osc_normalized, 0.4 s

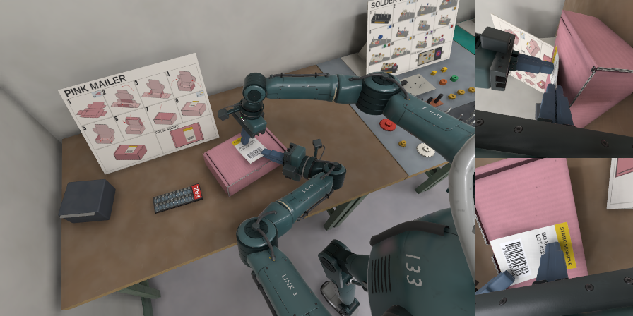R 599 -76 889, 4 18 -98, 98 -19 0, 0. L 512 -86 890, 95 25 -21, -22 4 -97, 0. Base. Camera 232 261 1572, 41 -34 -85, -69 -72 -5

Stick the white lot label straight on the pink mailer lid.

[0.006, 0.005, -0.058, 0.000, 0.000, 0.000, 1.00, 0.000, 0.000, 0.000, 0.000, 0.000, 0.000, 1.00, -0.002, -0.001, 0.000]
